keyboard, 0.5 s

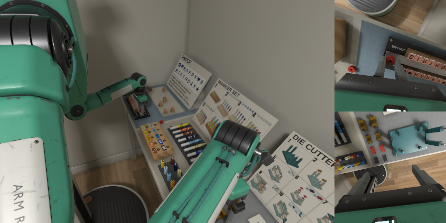R 137 474 263, 0 100 0, 34 0 -94, 110. L -156 691 961, 1 100 0, -52 0 86, 22. Base. Camera 740, 1 59 81, 100 -1 0

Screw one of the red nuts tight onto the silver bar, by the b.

L> f6 x22
